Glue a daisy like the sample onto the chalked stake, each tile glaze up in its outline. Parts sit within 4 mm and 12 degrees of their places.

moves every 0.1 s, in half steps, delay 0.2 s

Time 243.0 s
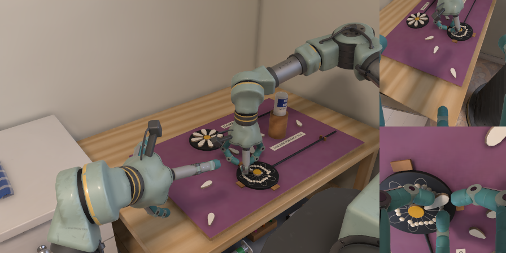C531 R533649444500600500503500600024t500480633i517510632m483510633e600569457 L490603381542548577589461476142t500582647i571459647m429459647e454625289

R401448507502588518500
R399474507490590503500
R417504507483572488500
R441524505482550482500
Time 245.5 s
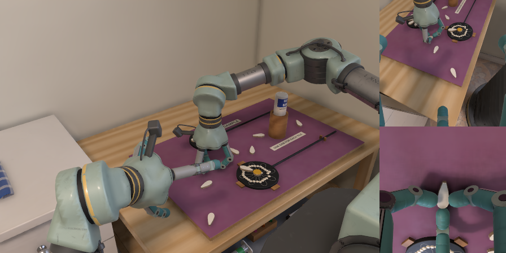C531 R511653447500600500564500576016t500485633i514509633m487508633e579576452 L490603381542548577589461476142t500582647i571459647m429459647e454625289

Rt500504496i494496495m506497495
Rt500506496i493496495m506496495
R502496498m506496496
R502484498t500506497
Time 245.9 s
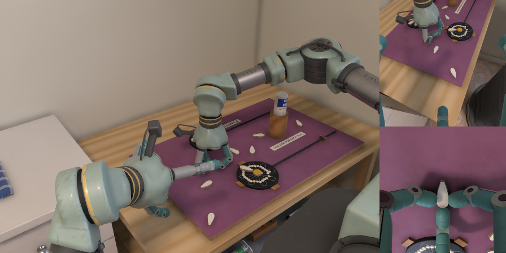C531 R511653447500600500564500576015t500484632i514508632m488507632e579576452 L490603381542548577589461476142t500582647i571459647m429459647e454625289

R506472499502502502500
R525454492511506513500i493495496
R550444484520512526500
R581446471527520537500
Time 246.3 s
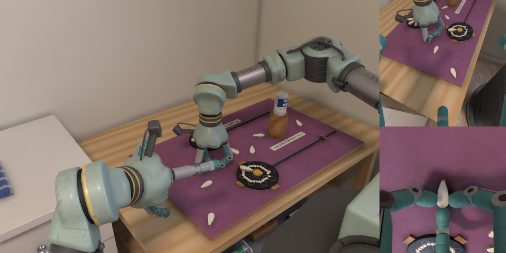C531 R511651447499600500565500576015t500484633i514509632m488507632e580575452 L490603381542548577589461476142t500582647i571459647m429459647e454625289

R606456459528524543500
R627470451521530538500
R642484445510534525500t500506496i494494495m505497497
R646496443493536505500
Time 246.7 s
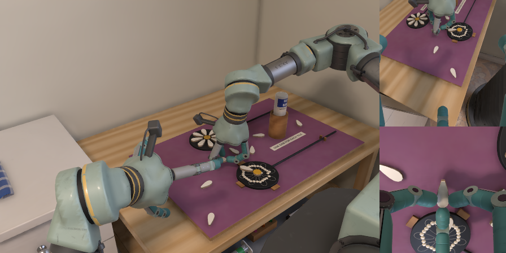C531 R522643444482597516572502570015t500484633i514509633m488507632e595570456 L491602381542548577589461476142t500582647i571459647m429459647e454625289

R637512448476536480500
R612522458465530465500
R579530471461522460500
R546528482469512467500
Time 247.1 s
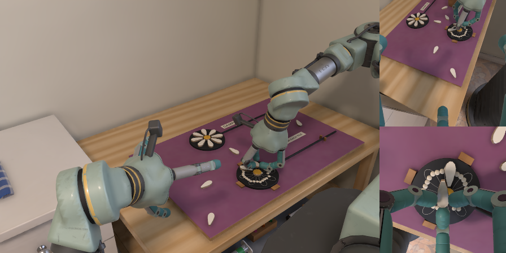C531 R544643435482597516583506555015t500484633i514508633m488507632e613570459 L491602381542548577589461476142t500582647i571459647m429459647e454625289

R523520490480506480500
hold
hold
hold
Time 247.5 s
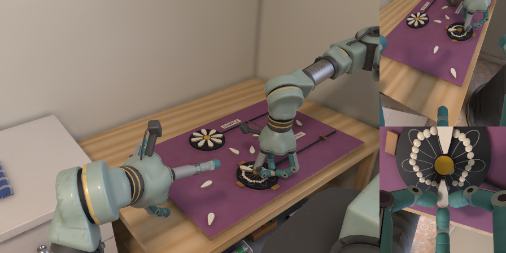C531 R552648432499600501588500548015t500484633i514508633m488507632e615572460 L490603381542548577589461476142t500582647i571459647m429459647e454625289

Ri494493494
hold
R502502500
R504508502500498500500
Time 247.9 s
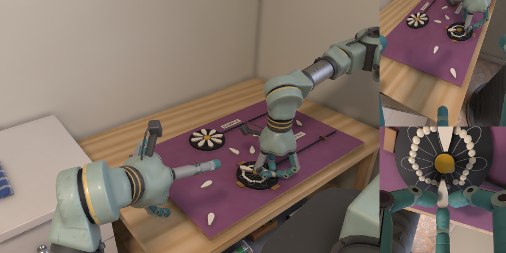C531 R552648432500600500588500548015t500484633i514508633m488507632e615573460 L491602381542548577589461476142t500582647i571459647m429459647e454625289

R504516502
R504518502
R504516500m504497498
hold
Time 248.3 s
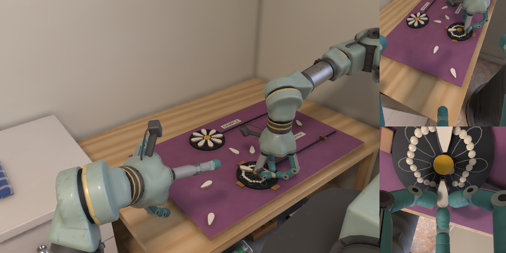C531 R552650432500600500588500548015t500484633i514508632m488507632e615573460 L491602381542548577589461476142t500582647i571459647m429459647e454625289

R502504498
hold
hold
Rt500503498i497496497m502498499
Rt500501500i500499500m501500500
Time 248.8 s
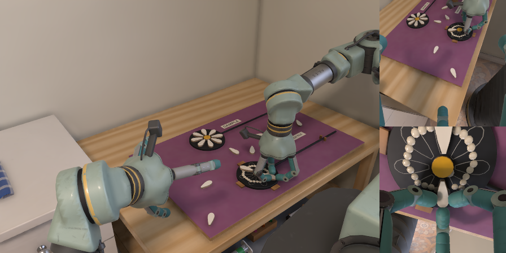C531 R552651433500600500587500548015t500484633i514508632m489507633e615575460 L491602381542548577589461476142t500582647i571459647m429459647e454625289

Rt500498500i501501500m499501500
Rt500497500i502501500m497502500
Rt500496500i504502500m496502500
Ri502501500m495503500
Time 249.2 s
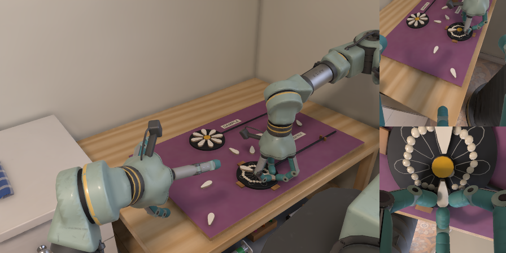C531 R552651432500600500587500548015t500484633i514508633m489507633e615575460 L491603381542548577589461476142t500582647i571459647m429459647e454625289

Rt500499500
hold
R502492498m499500500
R502480498
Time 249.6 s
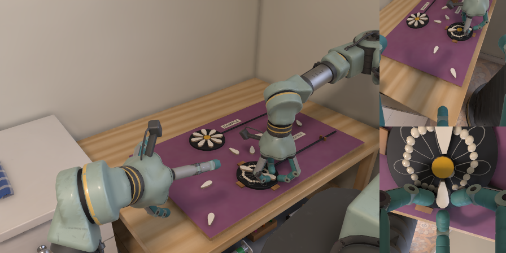C531 R552652432500600500587500548023t500480633i517510633m484510632e615575460 L491603381542548577589461476142t500582647i571459647m429459647e454625289

R494464497504494504500
R480448498513482513500
R456440496524460522500
R428440494537436529500
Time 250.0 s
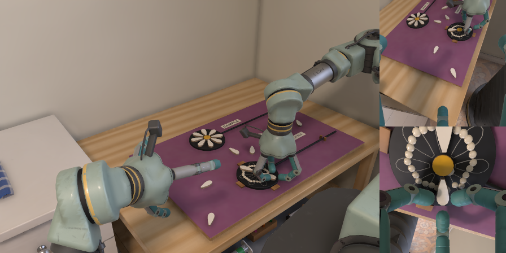C531 R552650432500600500587500549024t500480633i517510633m483510633e615574460 L491603381542548577589461476142t500582647i571459647m429459647e454625289

R400446493541416530500
R382456491540402522500
R370468492532394507500
R364480496521390490500
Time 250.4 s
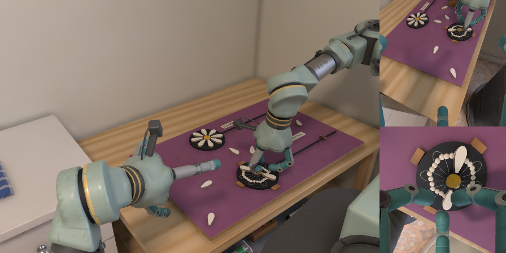C531 R543641432485598514571501571024t500480633i517510633m483510633e611567459 L491602381542548577589461476142t500582647i571459647m429459647e454625289

R370492496507396472500
R386502500494408459500
R410512498486428457500
R436522498482448460500
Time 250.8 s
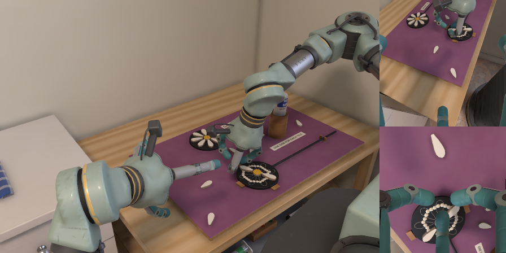C531 R522637432477596515521489597024t500480633i517510633m483510633e595562455 L490603381542548577589461476142t500582647i571459647m429459647e454625289

R462524497483468470500
R482518498490482481500
R496506500495492491500
hold
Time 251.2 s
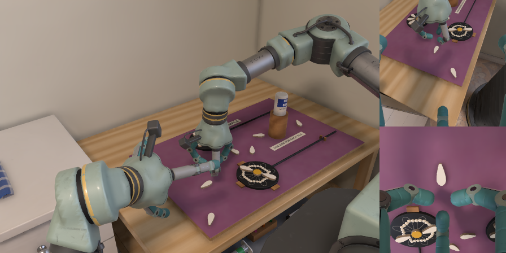C531 R510640432497600503486497599024t500480633i517510633m483510633e578562448 L490603381542548577589461476142t500582647i571459647m429459647e454625289

hold
R502498500
hold
R500512498
R499542494500498500500
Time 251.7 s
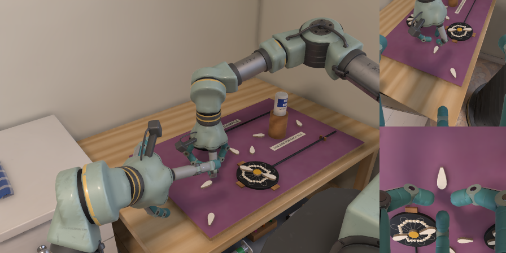C531 R509641431500600500483500599024t500480633i517510633m483510633e575563447 L490602381542548577589461476142t500582647i571459647m429459647e454625289

R499564494
R500566496
R502550498
hold
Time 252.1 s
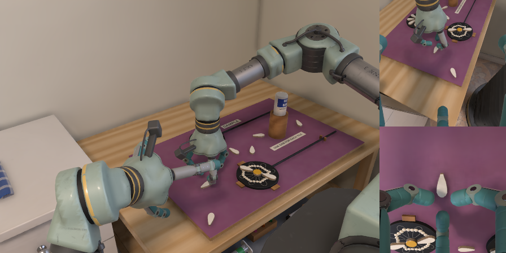C531 R508648431501600500482500598024t500480633i517510633m483510633e574566447 L490603381542548577589461476142t500582647i571459647m429459647e454625289

hold
R502502498
hold
hold
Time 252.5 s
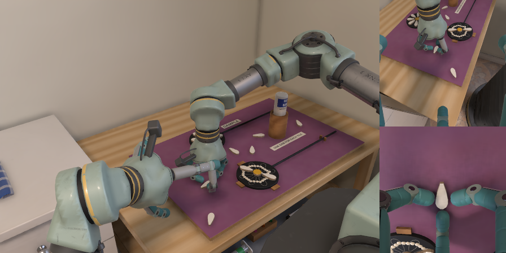C531 R508653431501600500482500598024t500480633i517510633m483510633e573570448 L490603381542548577589461476142t500582647i571459647m429459647e454625289

hold
Rt500505500i496498500m504498500
hold
Rt500505500i496498500m504498500
Rt500504500i496497500m504498500
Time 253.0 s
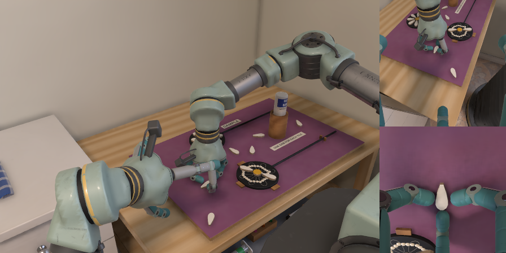C531 R508653431501600500482500598024t500480633i517510633m483510633e573571448 L490603381542548577589461476142t500582647i571459647m429459647e454625289

Rt500500499i499499499m501500499
Rt500502498i496497497m503498498
Rt500504496i493496494m506496495
Rt500506496i493495494
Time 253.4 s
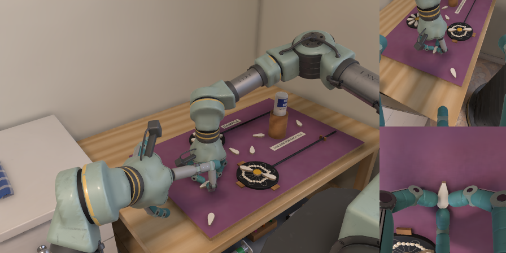C531 R508653431501600500482500598016t500485634i514508634m487508633e573570448 L490602381542548577589461476142t500582647i571459647m429459647e454625289

R504492500i493495495m506496496
R504478500
R512464503503498508500
R531448511512494521500
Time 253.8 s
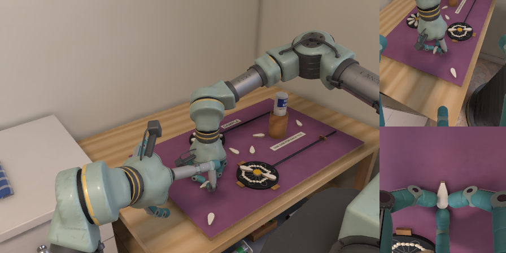C531 R508653431501600500482500598015t500484633i513508633m487507632e573571448 L490603381542548577589461476142t500582647i571459647m429459647e454625289

R564444524523486534500
R605448538536478541500
R636460548537472535500
R652476554528468519500
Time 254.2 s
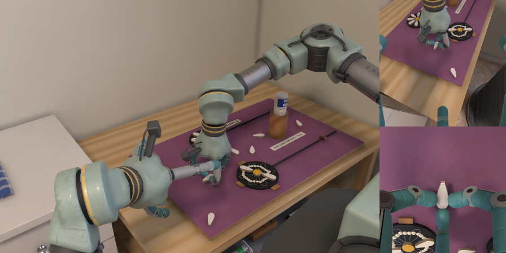C531 R510648432495600503481496598015t500484633i513508633m487507632e580566450 L490603381542548577589461476142t500582647i571459647m429459647e454625289

R650494556513468493500
R636512554491470469500
R608522546476476458500
R573530533468484459500
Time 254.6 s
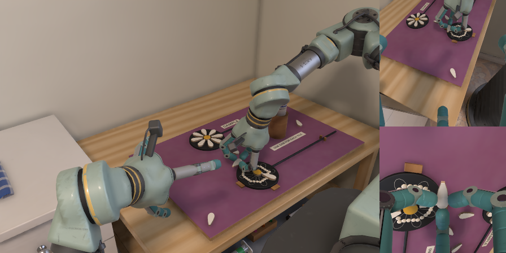C531 R530642440477595519469474592015t500484633i513508633m487507632e606560456 L491602381542548577589461476142t500582647i571459647m429459647e454625289

R545528518471490469500i494494495
R521518508
R510508503491498489500
R504500500
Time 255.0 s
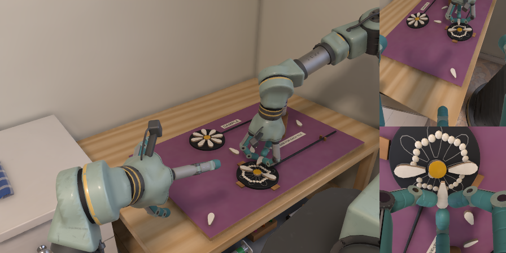C531 R547646447496600504454494588015t500484633i513508633m487507632e614561457 L491603381542548577589461476142t500582647i571459647m429459647e454625289

hold
R502498498500500500500
hold
R500502498
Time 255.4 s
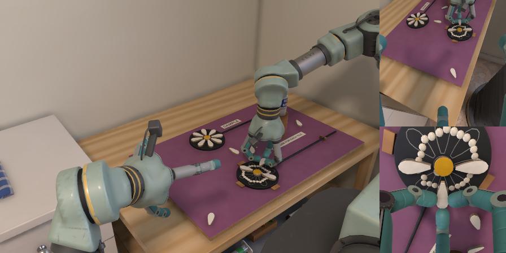C531 R548648447500600500453500588015t500484633i513508633m487507632e613562457 L491602381542548577589461476142t500582647i571459647m429459647e454625289

R500510500500498502500
R500516500
R502518500
R502516500
hold
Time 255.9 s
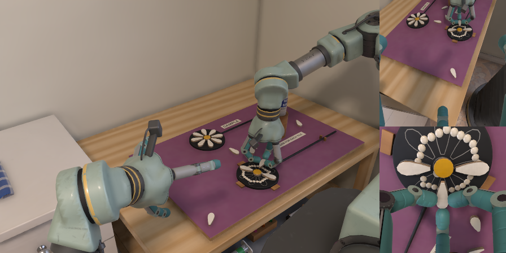C531 R548649447500600500452500588015t500484633i513508633m487507632e613563458 L491602381542548577589461476142t500582647i571459647m429459647e454625289

hold
R502500498502500500500i494493495m505496497
hold
hold
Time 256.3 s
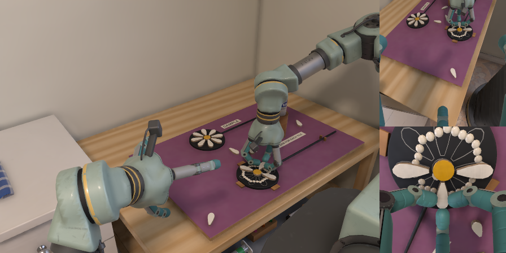C531 R548651447500600500452500588015t500484633i513508633m487507632e612564458 L491602381542548577589461476142t500582647i571459647m429459647e454625289

hold
Rt500503497i497496497m503498498
Rt500501500i499500500m501500500
Rt500499500i501501500m499501500
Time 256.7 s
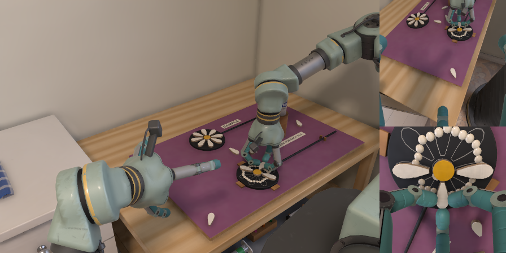C531 R548651447500600500452499588015t500484633i513508633m487507632e612564458 L491602381542548577589461476142t500582647i571459647m429459647e454625289

Rt500497500i503502500m497502500
Rt500496500i504502500m496502500
hold
hold
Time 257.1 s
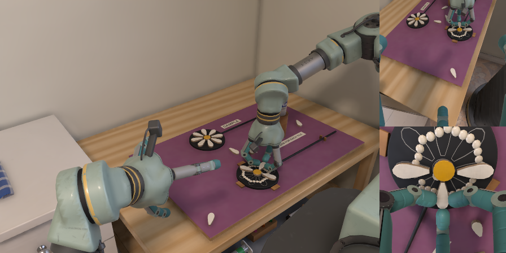C531 R548651447500600500452499588016t500483633i514508633m487508632e612564458 L491603381542548577589461476142t500582647i571459647m429459647e454625289

hold
R502490500
R502478500
R500460504502504502500
R497442514507516509500
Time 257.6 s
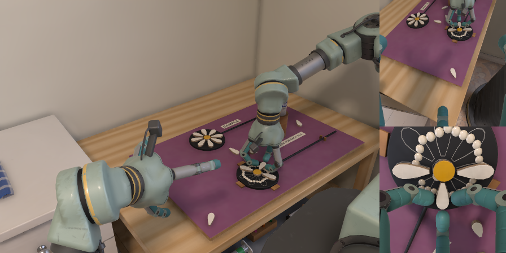C531 R548652447500600500452499588024t500480633i517510633m483510632e612564458 L491602381542548577589461476142t500582647i571459647m429459647e454625289

R493430532513536515500e527466490
R487428559516562520500e529468491
R483442579511580515500
R480466585497586506500
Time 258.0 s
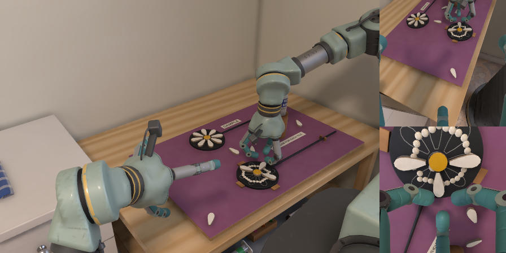C531 R548644449496600503458495591024t500480633i517510633m483510632e615560457 L491602381542548577589461476142t500582647i571459647m429459647e454625289

R481492575486576495500
R485518555481556488500
R491526533483534488500
R497522516
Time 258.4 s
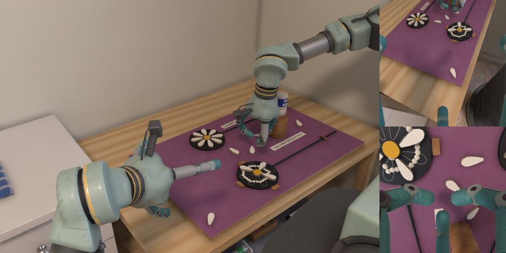C531 R545638461494600507499493600024t500480633i517510633m483510632e616558456 L491602381542548577589461476142t500582647i571459647m429459647e454625289

hold
hold
hold
R502498498500500500500
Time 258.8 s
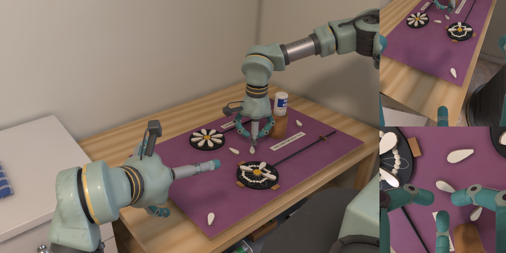C531 R543641466500600500514500599024t500480633i517510633m483510632e611561457 L490603381542548577589461476142t500582647i571459647m429459647e454625289

hold
R502512498
R500542498
R500564496
R500566498
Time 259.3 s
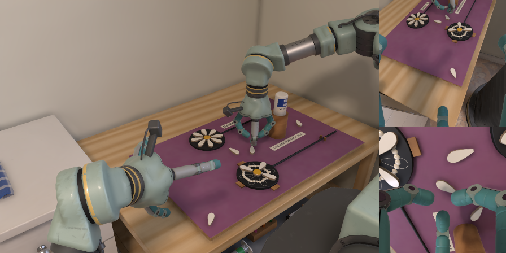C531 R544642466500600500514500599024t500480633i517510633m483510632e611562457 L491603381542548577589461476142t500582647i571459647m429459647e454625289

R500550498
hold
hold
R502500498
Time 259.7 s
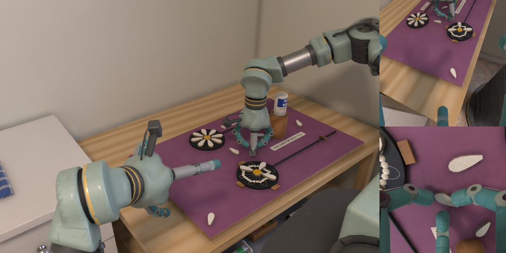C531 R543651466500600500514500599024t500480633i517510633m483510632e609567458 L490603381542548577589461476142t500582647i571459647m429459647e454625289

hold
hold
Rt500506500i496497500m504498501
hold
Rt500505500i495497500
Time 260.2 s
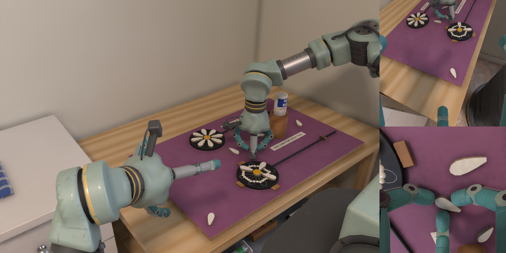C531 R543653465500600500514500599024t500480633i517510633m483510632e609568459 L491602381542548577589461476142t500582647i571459647m429459647e454625289

Rt500504500i495497500m505497500
Rt500500499i499499499m502499499
Rt500502498i496498496m505497496
Rt500504497i493497494m508496494
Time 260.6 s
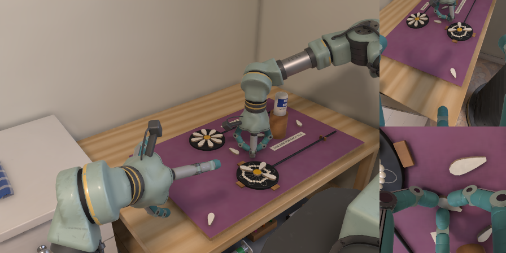C531 R543653465500600500514500599015t500486633i514507634m486508634e609568459 L491602381542548577589461476142t500582647i571459647m429459647e454625289

Rt500503498i493498496m506497496
R502492498m506497496
R502480498
R501466492504506502500m507498495
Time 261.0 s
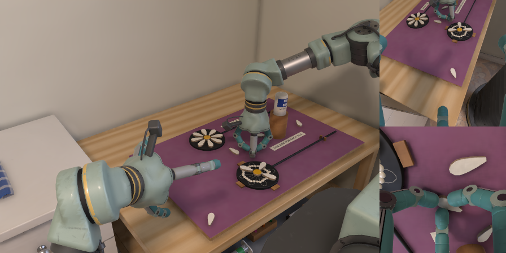C531 R543653466500600500514500599015t500486632i514507633m486507633e609568459 L491603381542548577589461476142t500582647i571459647m429459647e454625289

R496452482511518509500
R491448463516538518500e526478496
R483450440522562528500e536510505
R479460424519582534500e525526508
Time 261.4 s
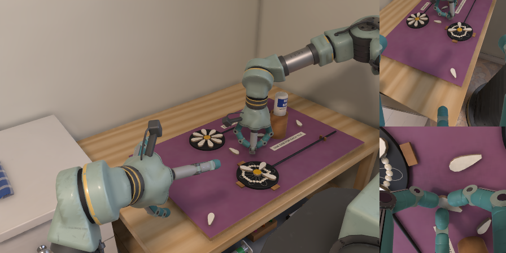C531 R543648464498600503519497598015t500486632i514507633m486507633e610566458 L491603381542548577589461476142t500582647i571459647m429459647e454625289

R474472413509594535500
R470484411497602530500i492497495m508498495
R468494409484604521500t500503498i491497494
R468504413475600508500m509497494
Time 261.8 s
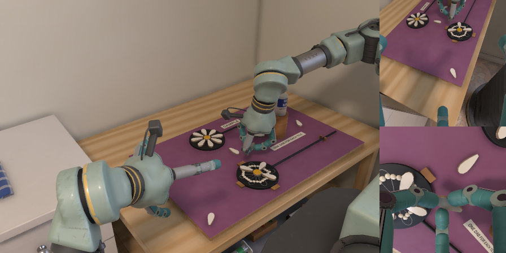C531 R539642454486598516557495582015t500486632i514507633m486507633e615567459 L491602381542548577589461476142t500582647i571459647m429459647e454625289

R471514421468590493500t500504498
R476522438467574483500
R482528456472552479500i490497494
R488528473480532480500
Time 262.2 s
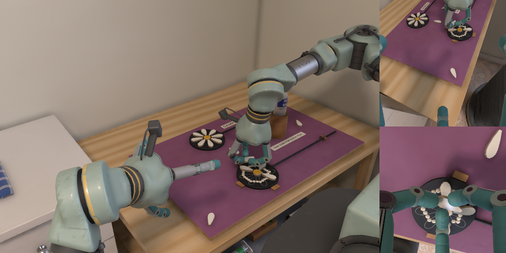C531 R534643440489599511591506542015t500486632i514507633m486507633e607571459 L490603381542548577589461476142t500582647i571459647m429459647e454625289

R495520486487516487500
R501508492
hold
hold
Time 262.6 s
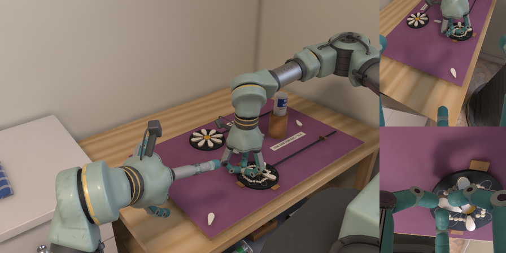C531 R532648436500600500597500524015t500486632i514508633m486507633e598575458 L490603381542548577589461476142t500582647i571459647m429459647e454625289

Rm510498494
hold
R502502500
R502510502502498502500
R502518502502496502500
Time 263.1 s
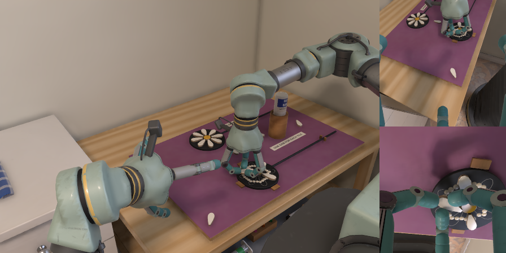C531 R532648435500600500597500523015t500486632i514508633m486507633e597575458 L491602381542548577589461476142t500582647i571459647m429459647e454625289

R502520502
R502516500
hold
hold
